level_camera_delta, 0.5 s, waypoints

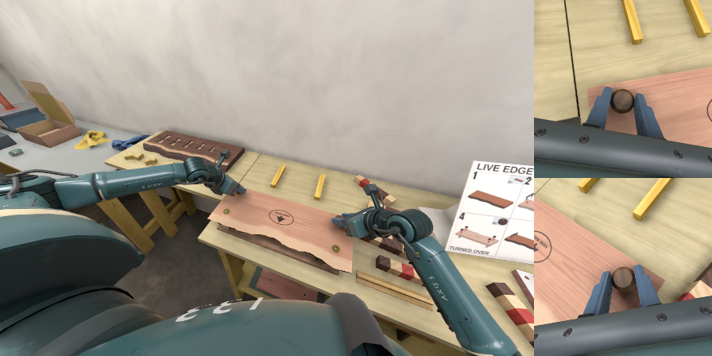R 237 475 343, -29 74 61, 91 0 42, 32. L -105 471 481, 44 77 46, 72 1 -70, 32. Base. Camera 576, 0 66 75, 100 0 0

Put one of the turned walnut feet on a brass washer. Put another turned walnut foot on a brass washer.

R500501500499500500495 L499504500500502500496 B500500500
